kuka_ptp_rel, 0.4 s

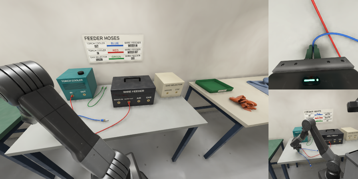R joints -44 40 88 -20 44 71, 528 289 16, 27 -7 -96, -24 -97 0, 5. Torso joints 399. Base. Camera -87 -33 600, 77 -32 -55, -39 -92 0

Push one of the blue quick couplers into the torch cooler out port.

PTP_REL {A1 0.39, A2 -1.28, A3 -3.21, A4 1.61, A5 4.09, A6 -3.34}
GRIP(0.1)
